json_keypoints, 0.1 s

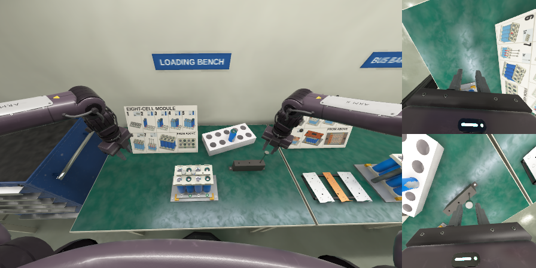R 529 -308 192, 0 0 -100, -54 -84 0, 30. L 446 357 226, 0 0 -100, 96 -27 0, 31. Base. Camera 135 5 738, 66 3 -75, 5 -100 0
{"right": {"points": [529.4, -307.9, 312.3, 542.4, -286.4, 192.3, 515.3, -328.6, 192.3]}, "left": {"points": [446.5, 357.2, 346.3, 470.8, 350.1, 226.3, 422.2, 363.8, 226.3]}, "base": [0.0, 0.0, 0.000]}

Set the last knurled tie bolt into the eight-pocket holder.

{"right": {"points": [529.6, -307.6, 299.6, 542.8, -286.1, 179.7, 515.7, -328.3, 179.6]}, "left": {"points": [446.8, 357.3, 346.3, 471.0, 350.0, 226.3, 422.4, 363.7, 226.3]}, "base": [0.2, -0.1, 0.000]}
